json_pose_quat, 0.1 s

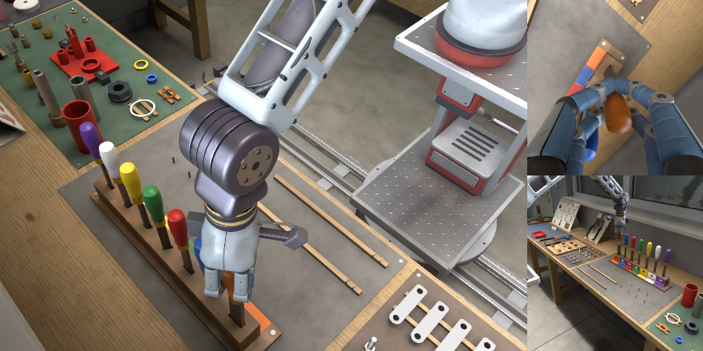R 916 51 191, 10 6 -99, 78 61 12, 0, tips 19 -5 146, 18 4 145, -18 4 145, -18 -6 145. Camera 1086 286 786, -44 -45 -78, -72 69 0
{"arm": {"position": [0.916, 0.051, 0.191], "rotation": [0.030, 0.439, 0.896, 0.051], "gripper": 0.000, "thumb": [0.019, -0.005, 0.146], "index": [0.018, 0.004, 0.145], "middle": [-0.018, 0.004, 0.145], "ring": [-0.018, -0.006, 0.145]}}

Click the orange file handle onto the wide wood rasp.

{"arm": {"position": [0.915, 0.050, 0.190], "rotation": [-0.004, 0.396, 0.918, -0.020], "thumb": [0.019, 0.015, 0.134], "index": [0.018, -0.024, 0.127], "middle": [-0.018, -0.024, 0.127], "ring": [-0.018, 0.021, 0.128]}}
